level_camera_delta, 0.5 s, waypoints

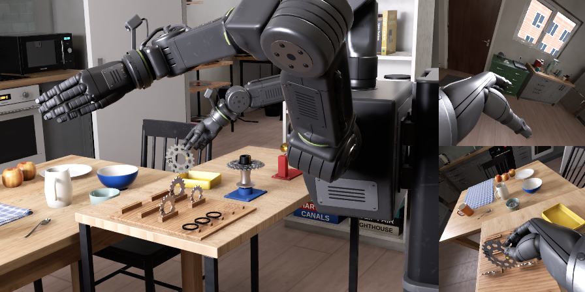R -102 398 1659, -53 59 -61, -47 39 79, 0, tips 13 35 103, 20 44 105, 4 43 105, -9 35 48, -18 35 43. L -258 143 970, -83 45 34, 38 0 93, 81, tips 13 10 103, 18 -89 104, 3 -89 105, -11 -90 102, -24 -88 86. Base. Camera 567, -1 23 97, 100 3 0

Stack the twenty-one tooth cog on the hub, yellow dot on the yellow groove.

R586486548450550490501t504528484i495484492m500487492r501499501l501499501 L499500499 B500501500
